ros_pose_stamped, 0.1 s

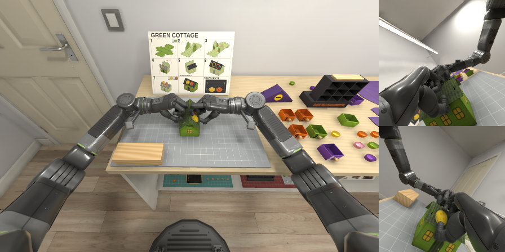R 499 -19 88, 0 72 -69, 1 69 72, 17, tips 17 24 105, 17 69 106, 7 43 70, -10 40 63, -21 39 57. L 504 12 94, -2 -79 -62, 1 62 -79, 0, tips 17 -25 106, 19 -35 72, 6 -43 74, -10 -40 66, -22 -39 59. Base. Head 0 45. Camera 109 0 493, 65 0 -76, 0 -100 0
right_pose: {position: {x: 0.4987, y: -0.0187, z: 0.0878}, orientation: {x: -0.005, y: -0.919, z: -0.394, w: 0.001}}
right_gripper: {position: 0.0168}
right_thumb: {thumb_x: 0.0167, thumb_y: 0.0242, thumb_z: 0.1054}
right_index: {index_x: 0.0172, index_y: 0.0687, index_z: 0.1064}
right_middle: {middle_x: 0.0066, middle_y: 0.0435, middle_z: 0.0705}
right_ring: {ring_x: -0.0095, ring_y: 0.0402, ring_z: 0.0626}
right_little: {little_x: -0.0211, little_y: 0.0394, little_z: 0.0570}
left_pose: {position: {x: 0.5037, y: 0.0120, z: 0.0937}, orientation: {x: -0.011, y: -0.899, z: 0.437, w: 0.006}}
left_gripper: {position: 0.0000}
left_thumb: {thumb_x: 0.0170, thumb_y: -0.0251, thumb_z: 0.1059}
left_index: {index_x: 0.0194, index_y: -0.0349, index_z: 0.0717}
left_middle: {middle_x: 0.0056, middle_y: -0.0433, middle_z: 0.0745}
left_ring: {ring_x: -0.0099, ring_y: -0.0402, ring_z: 0.0661}
left_little: {little_x: -0.0217, little_y: -0.0386, little_z: 0.0593}
base: {forward: 0.0000, left: 0.0000, turn_left: 0.000}
head: {pan: -0.001, tilt: 0.787}

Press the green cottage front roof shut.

right_pose: {position: {x: 0.4988, y: -0.0191, z: 0.0879}, orientation: {x: -0.005, y: -0.919, z: -0.394, w: 0.001}}
right_gripper: {position: 0.0223}
right_thumb: {thumb_x: 0.0170, thumb_y: 0.0207, thumb_z: 0.1065}
right_index: {index_x: 0.0167, index_y: 0.0727, index_z: 0.1080}
right_middle: {middle_x: 0.0066, middle_y: 0.0436, middle_z: 0.0739}
right_ring: {ring_x: -0.0096, ring_y: 0.0404, ring_z: 0.0658}
right_little: {little_x: -0.0215, little_y: 0.0393, little_z: 0.0598}
left_pose: {position: {x: 0.5036, y: 0.0116, z: 0.0933}, orientation: {x: -0.011, y: -0.899, z: 0.438, w: 0.006}}
left_gripper: {position: 0.0002}
left_thumb: {thumb_x: 0.0174, thumb_y: -0.0247, thumb_z: 0.1067}
left_index: {index_x: 0.0194, index_y: -0.0349, index_z: 0.0716}
left_middle: {middle_x: 0.0056, middle_y: -0.0433, middle_z: 0.0746}
left_ring: {ring_x: -0.0103, ring_y: -0.0403, ring_z: 0.0663}
left_little: {little_x: -0.0215, little_y: -0.0386, little_z: 0.0592}
base: {forward: 0.0000, left: 0.0001, turn_left: 0.000}
head: {pan: 0.001, tilt: 0.786}
